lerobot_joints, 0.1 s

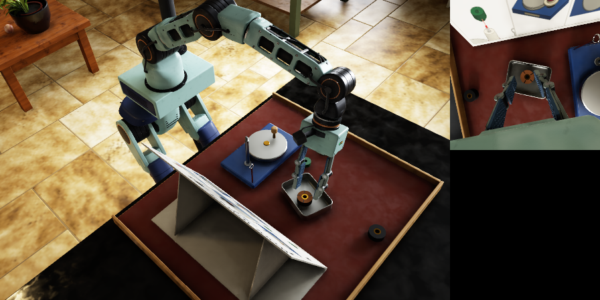R joints 1 51 7 53 -24 76 -88, 690 -62 998, 4 -30 -95, -99 -12 -1, 48. Torso joints 341. Base. Camera 1051 -626 1853, -52 44 -73, 70 71 -8
{"j1.pos": 1.2, "j2.pos": 51.1, "j3.pos": 6.9, "j4.pos": 52.9, "j5.pos": -23.5, "j6.pos": 75.9, "j7.pos": -87.9, "grip.pos": 35, "t1.pos": 340.7, "forward.pos": 0.0, "left.pos": 0.0, "turn_left.pos": 0.0}

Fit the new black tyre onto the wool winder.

{"j1.pos": -0.8, "j2.pos": 54.5, "j3.pos": 7.0, "j4.pos": 45.5, "j5.pos": -27.1, "j6.pos": 77.0, "j7.pos": -95.7, "grip.pos": 37, "t1.pos": 340.6, "forward.pos": 0.0, "left.pos": 0.0, "turn_left.pos": 0.0}
